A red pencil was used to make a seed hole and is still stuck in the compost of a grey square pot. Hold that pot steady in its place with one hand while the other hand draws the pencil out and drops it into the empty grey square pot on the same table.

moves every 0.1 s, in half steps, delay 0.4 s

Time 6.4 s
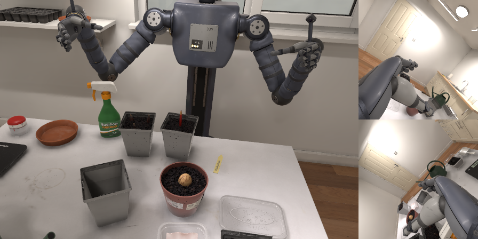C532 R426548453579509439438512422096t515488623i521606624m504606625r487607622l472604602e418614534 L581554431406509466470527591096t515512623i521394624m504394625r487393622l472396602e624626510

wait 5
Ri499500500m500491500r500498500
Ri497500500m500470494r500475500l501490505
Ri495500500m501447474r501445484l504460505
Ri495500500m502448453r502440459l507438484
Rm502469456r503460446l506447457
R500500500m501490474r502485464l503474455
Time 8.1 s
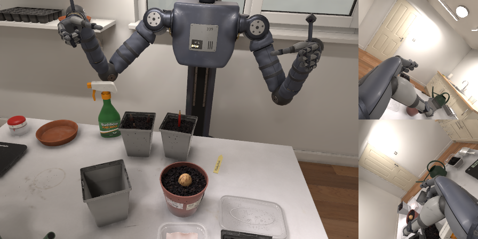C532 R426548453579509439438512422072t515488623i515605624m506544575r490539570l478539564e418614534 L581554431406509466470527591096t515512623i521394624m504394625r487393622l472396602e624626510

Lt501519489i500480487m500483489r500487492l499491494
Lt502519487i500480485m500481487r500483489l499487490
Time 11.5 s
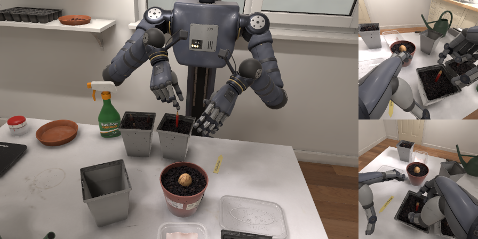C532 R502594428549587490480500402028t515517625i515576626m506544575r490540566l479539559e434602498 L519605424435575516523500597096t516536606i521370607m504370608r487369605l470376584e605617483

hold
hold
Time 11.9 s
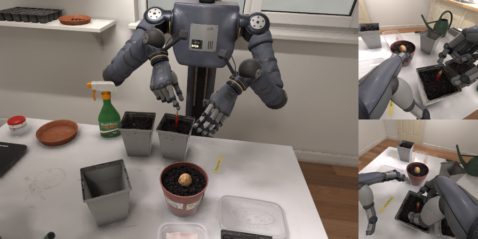C532 R502594428549587490480500402028t515517625i515576626m506544575r490540566l479539559e434602498 L519605424435575516523500597096t516536606i521370607m504370608r487369605l470376584e605617483

R487518483t500506500 L465512492r500506505
R495534491t500502500i500497500 L460522496t500497503i500504503m500504503r500504503
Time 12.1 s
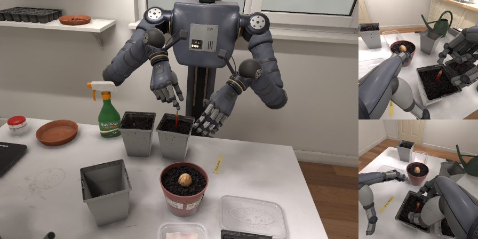C532 R502594428549587490480500402028t515517625i515576626m506544575r490540566l479539559e434602498 L519605424435575516523500597096t516536606i521370607m504370608r487369605l470376584e605617483

R501540497t500510498i501490498m500500499r500500499 L464528501t500497502
R502536499t500503500i500497500m500500499r499500500 L472526504m500501500
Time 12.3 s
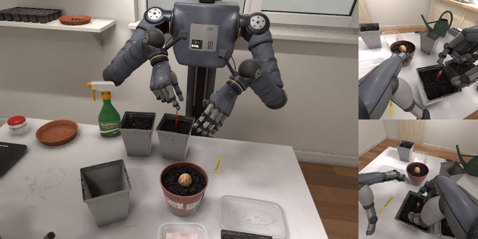C532 R502594427549587490480500402026t515518625i515575626m506544574r490540566l479539559e434602498 L518605423435574516523500597096t515535607i521371608m504370609r487370605l470377586e604617483

R502528499t500509498i501491498m500500499r500500499 L481522505t500493503i500505502m500503501
R502520499t499498500i499502500m500500501r500500501 L487516505t500499500i500501500m500501500
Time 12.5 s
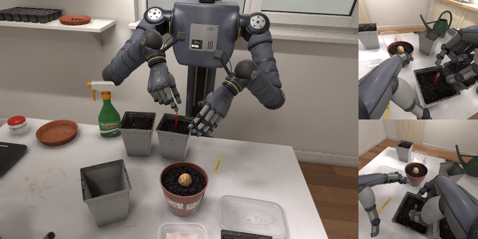C532 R500596425549587490480500402020t515523625i515571626m506544574r490540566l479539559e434603499 L514606422435575516523500597096t515532611i521375612m504374612r487374609l471381590e601617482

R502510499i499502500m500500501 L493508503t500495503i500503502m500502502
Rt500496501i499504501 Lt500491505i500505502m500503501
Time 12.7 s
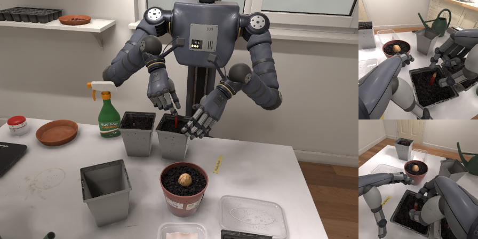C532 R500600425549587490480500402016t515525624i515569625m506544574r490540566l479539559e434605501 L510609422435575516523500597096t516531612i521377613m504376614r487376611l471381590e599618483

R501500502 L500500500t500486507i500508504m500504502
Lt499505497i500496498m500498499
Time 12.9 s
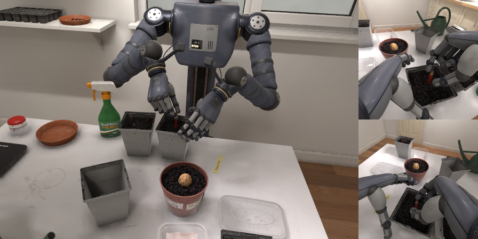C532 R500604425549587490480500402011t515529624i516565625m506543573r490540566l479539559e434606502 L508611423435575516523500597096t516529613i521379614m504377614r487376611l471381590e597619483

hold
Lt500508496i500496499m500500501r500503502l500503503
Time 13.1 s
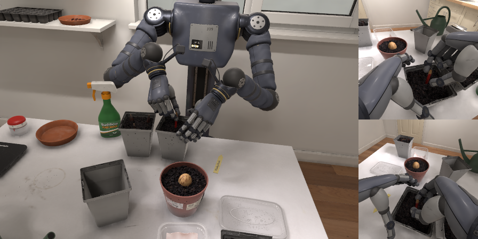C532 R500605425549587490480500402011t515528624i515565625m506543574r490540566l479539559e434607502 L507612423435575515523500597096t516527614i521380614m504378614r487376611l471381590e597619484

R500500500 Lt500495504i500509507m500510508r500512508l501511509
Lt500491506i500511508m500511508r500513508l501511509
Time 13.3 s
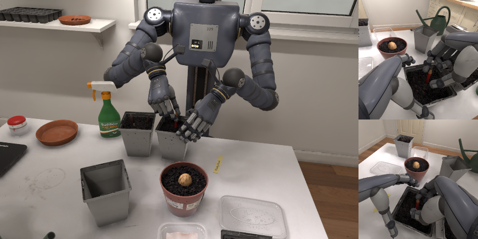C532 R500605425549587490480500402014t515527624i515567625m506544574r490540566l479539559e434607502 L507612423435575515523500597096t516519618i521385616m504381616r487376611l471381590e597619484

Lt500492505i500513508m500512508r500512508l500511508
Lt500495502i500514505m500506502r500512504l500510507
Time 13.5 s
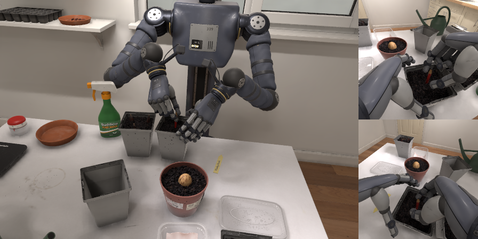C532 R501605425549587490480500402014t515527624i515567625m506544574r490540566l479539559e434607502 L507612423435575515523500597096t515525615i521380615m504378615r487376611l471381590e597619484

Lt500495503i500502501m500499499r500512502l500509506
Lt500494503i500499499r500505501
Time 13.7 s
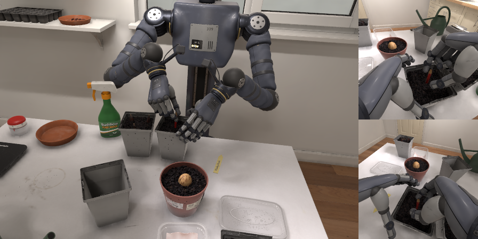C532 R500605425549587490480500402014t515527624i515567625m506544574r490540566l479539559e434607502 L507612423435575515523500597096t515525615i521381616m504381617r487380614l472384594e597619484

Lt500497501i500499500m500500501l500499500
Lt500495501i500503501m500504502r500498500
